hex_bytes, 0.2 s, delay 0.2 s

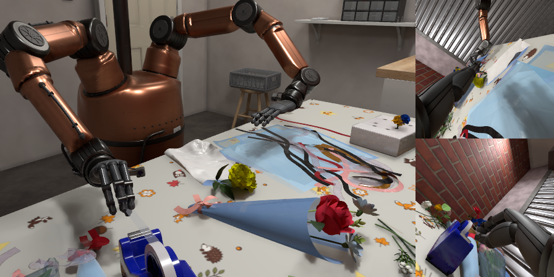R -126 295 478, 41 49 -77, 23 -87 -43, 3, tips 13 31 104, 17 46 105, 4 48 106, -11 40 103. L 178 338 945, -27 91 -30, 62 41 67, 25, tips 46 -87 62, 22 -120 81, 4 -129 86, -14 -122 82. Camera 1148, 0 35 94, 100 -1 0

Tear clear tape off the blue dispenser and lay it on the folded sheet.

80B787842800800800FFF800800800800800800800800800800800800800800800800800800B29800800800800800800800800800800800800
